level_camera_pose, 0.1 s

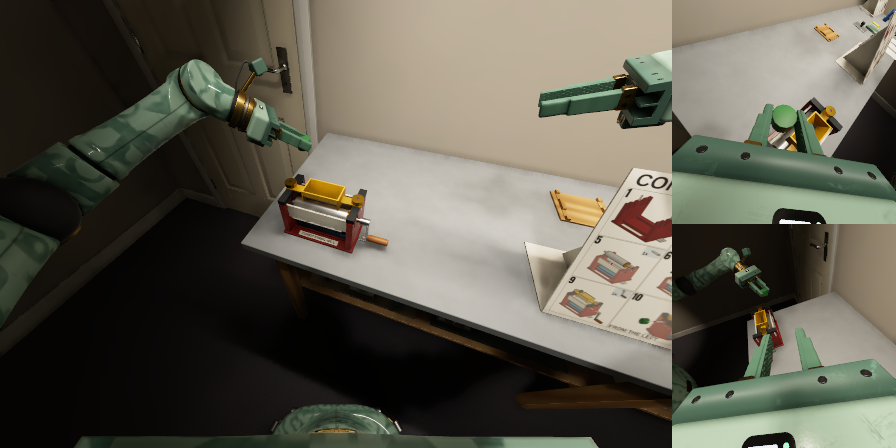R 316 139 350, -80 38 45, 49 0 87, 32. L -74 270 471, 80 57 19, 30 -11 -95, 31. Base. Head 0 50. Camera 485, 0 77 64, 100 0 0
R579535337420538545549500587032 L482567368580557519530489405031 B500500500 E500500

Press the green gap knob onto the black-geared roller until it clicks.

L478568367581555521541473413000
